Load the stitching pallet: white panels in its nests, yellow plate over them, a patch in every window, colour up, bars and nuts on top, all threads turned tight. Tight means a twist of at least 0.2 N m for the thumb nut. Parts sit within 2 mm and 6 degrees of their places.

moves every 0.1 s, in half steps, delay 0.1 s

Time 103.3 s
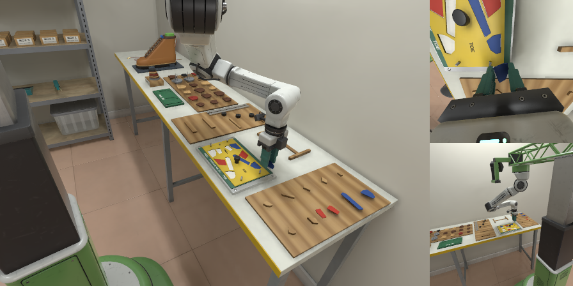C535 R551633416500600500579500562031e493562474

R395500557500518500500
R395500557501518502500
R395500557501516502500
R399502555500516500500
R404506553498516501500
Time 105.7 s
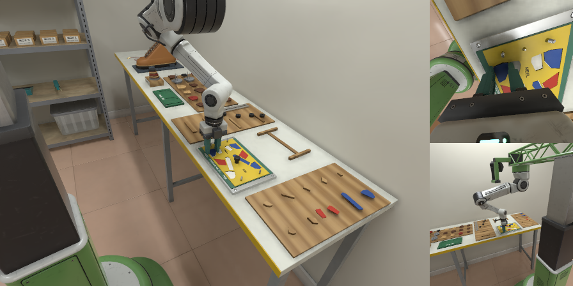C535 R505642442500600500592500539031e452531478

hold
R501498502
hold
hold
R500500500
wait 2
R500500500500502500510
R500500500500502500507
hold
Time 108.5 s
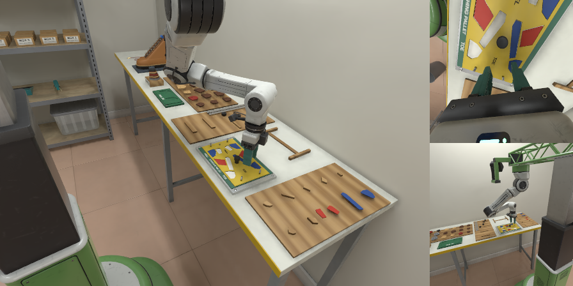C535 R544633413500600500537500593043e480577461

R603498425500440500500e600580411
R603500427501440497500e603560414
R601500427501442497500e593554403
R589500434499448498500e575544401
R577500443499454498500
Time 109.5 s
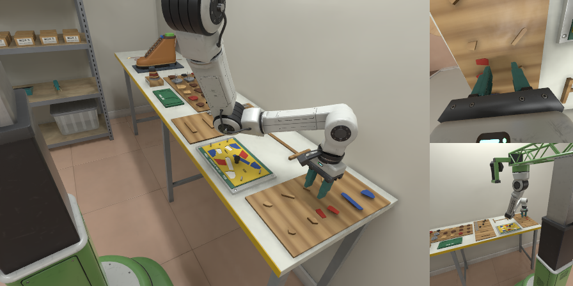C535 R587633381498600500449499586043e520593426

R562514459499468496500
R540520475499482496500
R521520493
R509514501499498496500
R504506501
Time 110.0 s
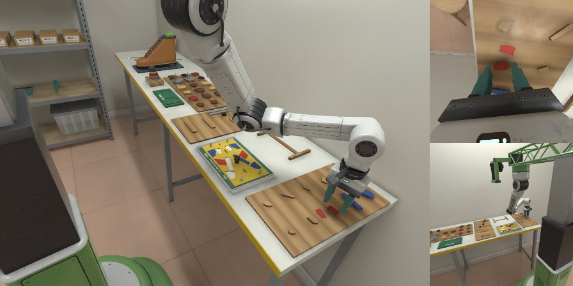C535 R599638372499600500431499572043e533589422

hold
hold
hold
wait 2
R500508500502502499500
R500516500
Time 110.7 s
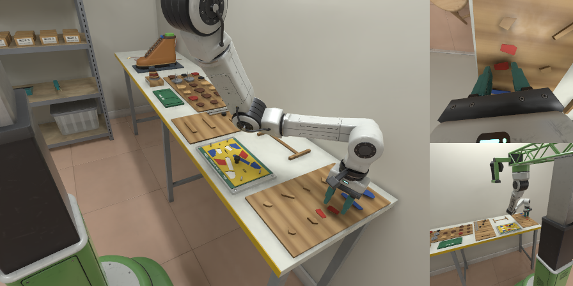C535 R600639372500600500430500572043e533589422

R500518500
R502514499
R500510500
R500506500
hold
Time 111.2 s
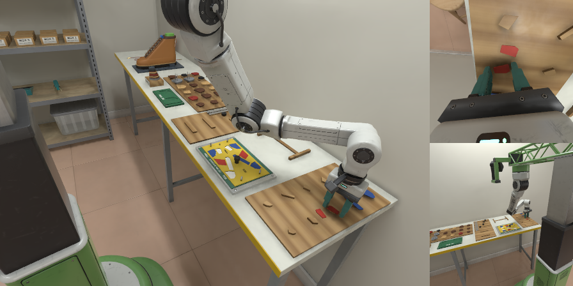C535 R600643372500600500431500572043e533589421

hold
R500498500500500500484
hold
hold
hold
hold
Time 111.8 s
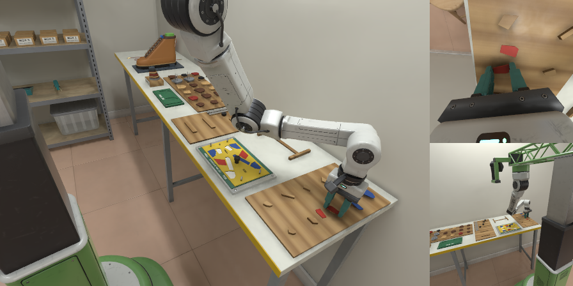C535 R600643372500600500431500572033e533589421

hold
R500500500500500500493
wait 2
R500492500
R498482501
R493468505
R485460512500502500500
R464462530500506500500e471506525
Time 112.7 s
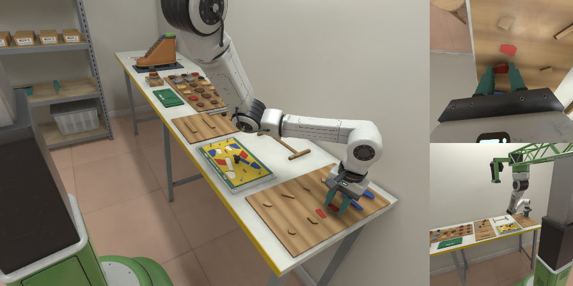C535 R599638373501600500431500572033e532589423

R440472547501508502500e444516533
R428484560501510502500e424520536
R423492564500510500500e426502560
R416498568500510500500e436472600
R406500576499512503500e434454617
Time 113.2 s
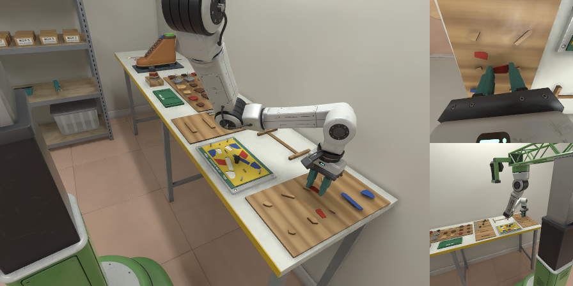C535 R582632387502600500437501578033e514590438

R399502581499514504500e418456602
R399502581499514504500e402458582
R401500578501512502500e395452574
R401500580501512502500
R401500580501514502500
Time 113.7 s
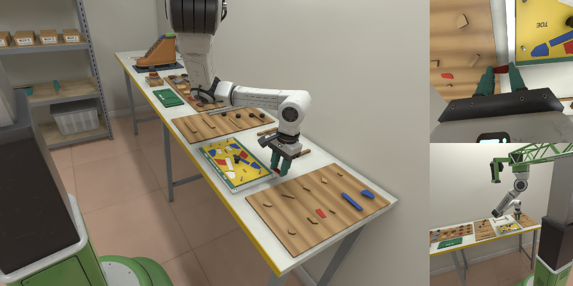C535 R556633408501600500447500585033e488577461

R401500580499514503500
R399500581499512503500e372428529
R402500582500512500500
R402502577500512500500
R404504577501512502500
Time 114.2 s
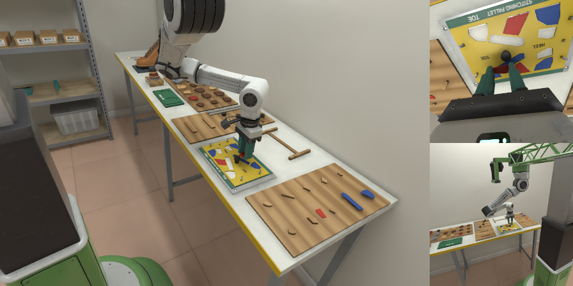C535 R532633428501600500457500590033e461561469

R418510568501512502500
R436522553500508500500
R461530533500504500500
R482530515500502500500
R494522506
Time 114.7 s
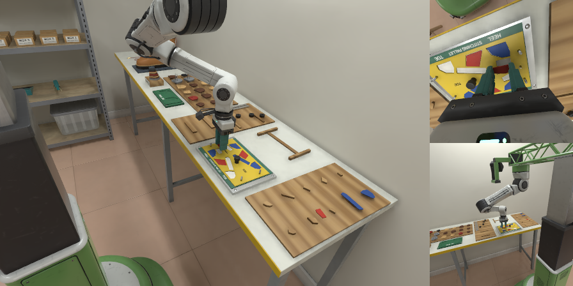C535 R513638444500600500465500594033e442544468

R498512501
R499506498
R502502499
hold
hold
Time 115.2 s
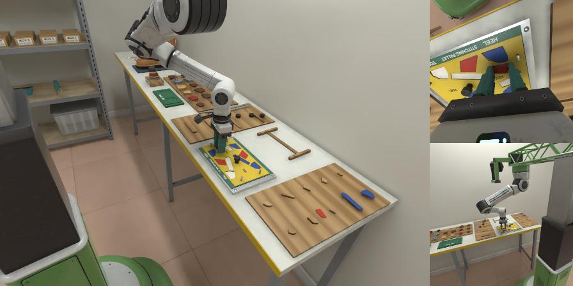C535 R512641444500600500465500594033e442545468

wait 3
R499504498
R499508498
R499508498
R500506500
hold
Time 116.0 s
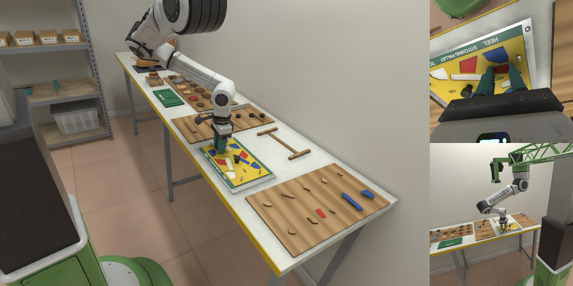C535 R512642444500600500465500594033e442546468

hold
hold
R500498500500500500510
R500500500500500500507
R500500500
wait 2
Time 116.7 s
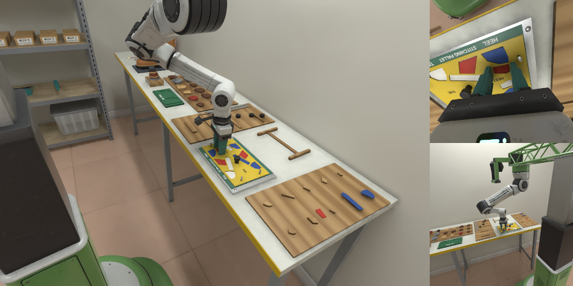C535 R512642444500600500465500594040e443546468

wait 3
R500492500
R502484499
R508470497
R516462492500504500500
R542464481500510500500
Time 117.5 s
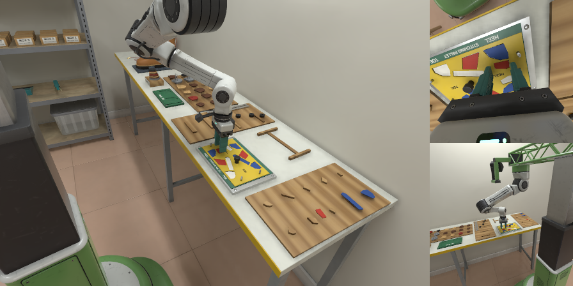C535 R514638443500600500465500594040e442544468

R568472471500516500500
R592484461500522500500
R605494456500526500500
R611498454500528500500
R611500454500528500500
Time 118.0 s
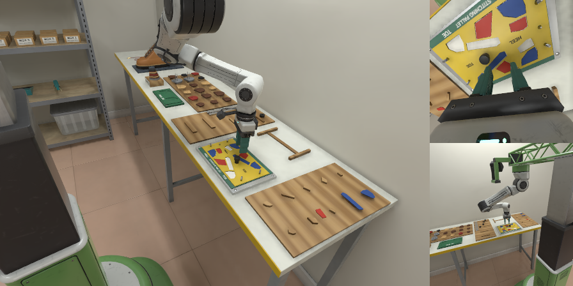C535 R539633433500600500486500599040e471554476

R610500452500526500500
R610500452500526500500
R611498454500526500500
R611498454499526498500
R611500454499528498500e621504471
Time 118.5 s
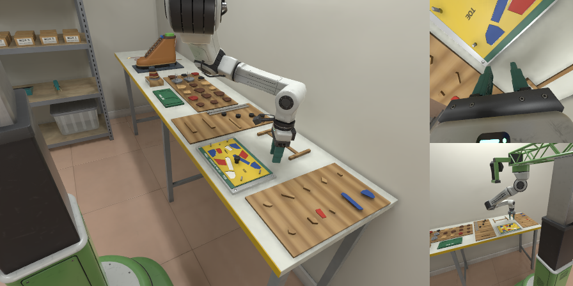C535 R569633420499600500511500599040e506561473

R611500454501528497500e621496465
R611498454501526497500e615492459
R611498454499526498500
R613500455499528498500
R613500455501528497500
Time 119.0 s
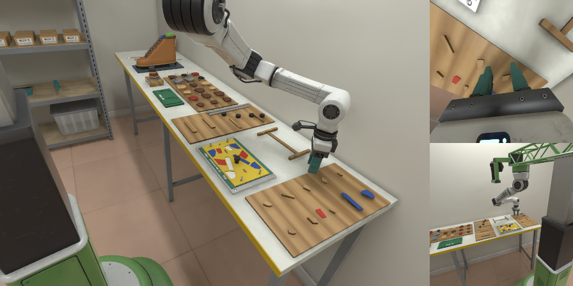C535 R599633407499600500536500593040e537560460

R612498456501526497500
R612498456499526498500e593474426
R610500456499526498500e588472420
R607500460501526497500e579474412
R588508466501520497500e561482416
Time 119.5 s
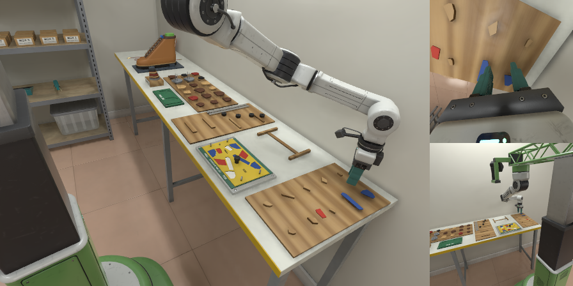C535 R628633394499600500558500582040e561554438

R566516476499516498500
R539522490
R517522500501504497500
R506516504
R501508502
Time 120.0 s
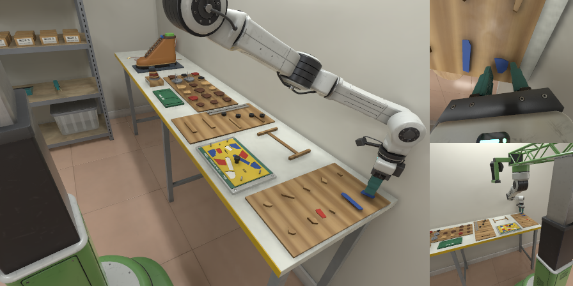C535 R637638391500600500564500577040e568553426

R501502502
hold
hold
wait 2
R499508503
R499516504500502500500
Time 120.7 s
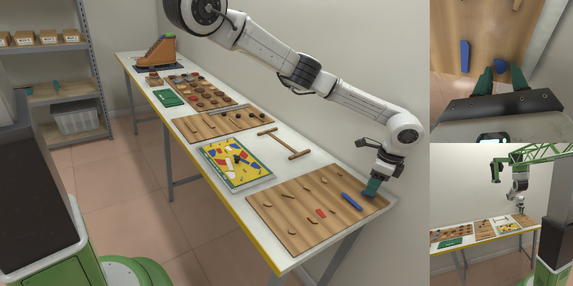C535 R638639391500600500564500577040e567554426

R499518503
R498516501
R498510501
R500506500
hold
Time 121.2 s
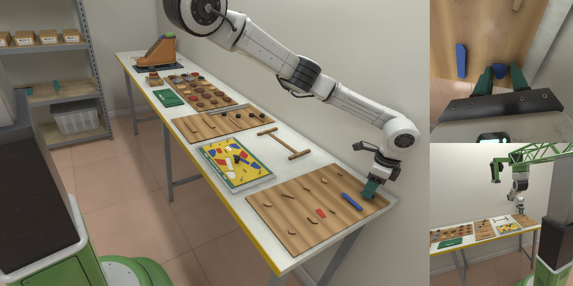C535 R637643392500600500565500576040e567555424

R500500500
R500498500500500500485
hold
hold
hold
hold
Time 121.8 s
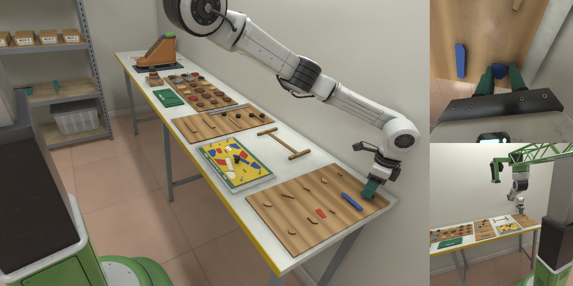C535 R637643392500600500565500576031e567555424

hold
hold
R500500500500500500493
hold
R500498500500500500504
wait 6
R500494500
R498484501
R494470500
R486462503500502500500
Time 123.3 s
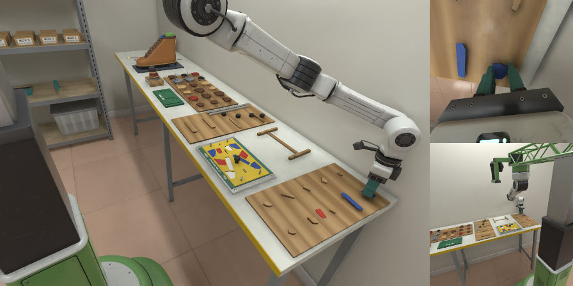C535 R637640392500600500565500576030e567554427

R464462507500504500500
R436470510500506500500e464498572
R409482513500508500500e449506582
R392492518499510503500e436512582
R383498518499510503500
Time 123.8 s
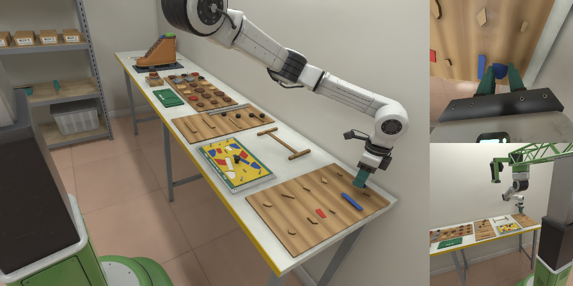C535 R621633394501600500569499573030e556555446

R381498517501510502500
R381500517501512502500
R382500519499512503500e425506559
R382502519499510503500e426500554
R381500517501510502500e426498550
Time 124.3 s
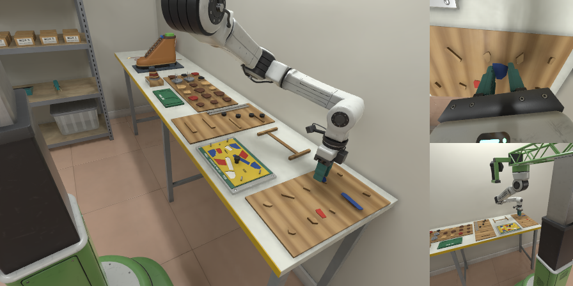C535 R593633399501600500575499566030e539557460

R383500517501512502500e425496546
R383500518501512502500e424490544
R382502519501510502500e423486540
R381502517501510502500
R383500518500512500500
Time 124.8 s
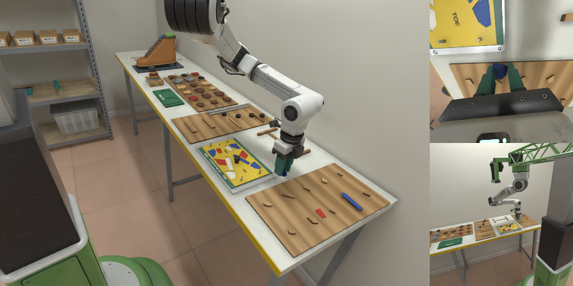C535 R558633404500600500582500558030e514555474

R384500520500512500500
R385502518499510503500
R393508515499510503500
R417518513501508502500
R442526510
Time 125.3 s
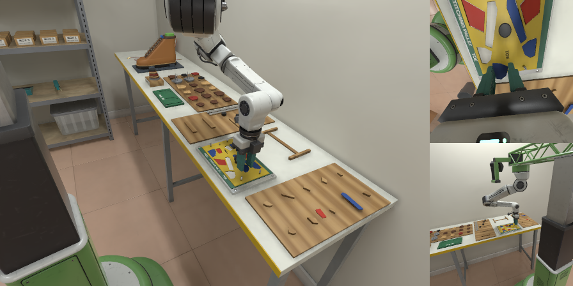C535 R531634409500600500587500550030e497549481

R470530504500502500500
R488526502500502500500
R498518501
R502508499
hold
